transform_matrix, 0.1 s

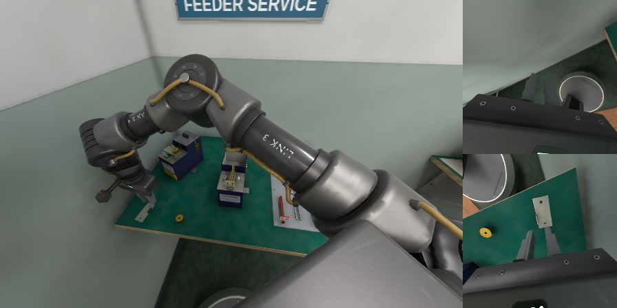R 519 91 49, 1 0 -100, 68 74 0, 22. L 300 250 322, 0 52 -85, 21 -83 -51, 16. Base. Head -26 42. Camera 125 -37 526, 67 -33 -66, -44 -90 0
right matrix: -0.736 0.677 0.006 0.519 0.677 0.736 0.001 0.091 -0.004 0.005 -1.000 0.049; gripper: 0.022
left matrix: 0.978 0.209 0.001 0.300 0.177 -0.833 0.523 0.250 0.110 -0.512 -0.852 0.322; gripper: 0.016
base: 0.000 0.000 0.000
head: -0.460 0.726

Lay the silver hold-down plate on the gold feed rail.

right matrix: -0.736 0.677 0.005 0.518 0.677 0.736 0.002 0.092 -0.003 0.005 -1.000 0.046
head: -0.457 0.726
